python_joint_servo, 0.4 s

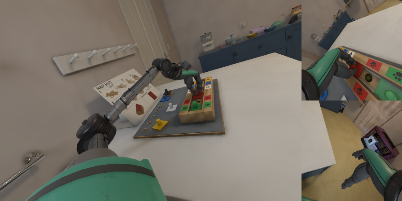R joints 144 27 -63 101 -92 114 -109, 475 -43 259, 0 0 -100, 100 0 0, 96, tips 15 -12 123, 21 106 124, 4 106 125, -13 107 122, -28 104 102. L joints 104 101 -62 97 84 -64 11, 537 575 70, 13 6 -99, -96 -23 -14, 10, tips 15 -33 125, 24 -56 126, 6 -58 125, -10 -43 56, -22 -41 51. Torso joints 62. Base. Head 72 11. Camera 217 89 292, 20 93 -30, 87 -31 -38
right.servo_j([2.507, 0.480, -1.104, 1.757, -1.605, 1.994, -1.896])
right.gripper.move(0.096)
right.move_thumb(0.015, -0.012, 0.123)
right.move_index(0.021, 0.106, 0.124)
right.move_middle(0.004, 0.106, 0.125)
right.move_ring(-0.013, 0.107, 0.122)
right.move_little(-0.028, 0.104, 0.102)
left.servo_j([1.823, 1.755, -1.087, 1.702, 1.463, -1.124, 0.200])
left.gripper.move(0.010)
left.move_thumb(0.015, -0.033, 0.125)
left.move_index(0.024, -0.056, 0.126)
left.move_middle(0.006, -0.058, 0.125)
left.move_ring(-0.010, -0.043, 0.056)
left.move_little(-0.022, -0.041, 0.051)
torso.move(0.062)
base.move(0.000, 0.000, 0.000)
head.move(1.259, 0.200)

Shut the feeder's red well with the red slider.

left.servo_j([1.823, 1.746, -1.079, 1.694, 1.473, -1.152, 0.200])
left.gripper.move(0.000)
left.move_thumb(0.017, -0.045, 0.122)
left.move_index(0.022, -0.049, 0.124)
left.move_middle(0.006, -0.053, 0.123)
left.move_ring(-0.010, -0.044, 0.055)
left.move_little(-0.021, -0.041, 0.052)
